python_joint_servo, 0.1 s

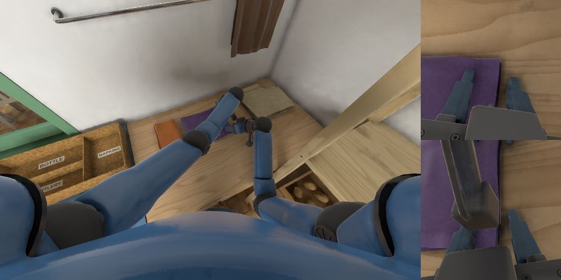R joints 1 9 109 28 -85 -24, 585 -116 823, 51 46 -72, 54 -83 -15, 46. L joints -31 55 38 -27 -79 48, 718 -56 822, 43 27 -86, 29 -95 -15, 45. Torso joints 552. Base. Head 0 58. Camera 99 0 1464, 53 0 -85, 0 -100 0
right.servo_j([0.010, 0.162, 1.910, 0.491, -1.477, -0.420])
right.gripper.move(0.046)
left.servo_j([-0.548, 0.958, 0.657, -0.478, -1.386, 0.837])
left.gripper.move(0.045)
torso.move(0.552)
base.move(0.000, 0.000, 0.000)
head.move(-0.001, 1.012)

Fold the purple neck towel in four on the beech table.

right.servo_j([0.008, 0.159, 1.911, 0.490, -1.473, -0.420])
right.gripper.move(0.039)
left.servo_j([-0.548, 0.962, 0.648, -0.481, -1.385, 0.847])
left.gripper.move(0.039)
